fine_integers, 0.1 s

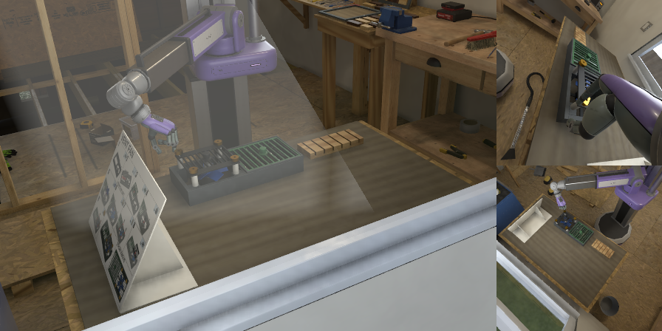R 635 -330 125, 0 -1 -100, 21 98 -1, 16, tips 15 21 122, 16 68 122, 6 36 87, -9 31 78, -18 32 70. Base. Camera 2174 -436 870, -85 20 -48, 27 96 -7
63454,-33001,12478,3283,31209,-99,1634,1532,2079,12187,1565,6799,12232,625,3627,8686,-873,3148,7850,-1772,3198,6998,0,0,0

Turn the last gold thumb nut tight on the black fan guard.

63719,-31961,12498,2105,31308,-81,2009,1521,2070,12185,1466,7564,12335,617,3647,8637,-911,3085,7699,-1741,3235,7086,14,11,4
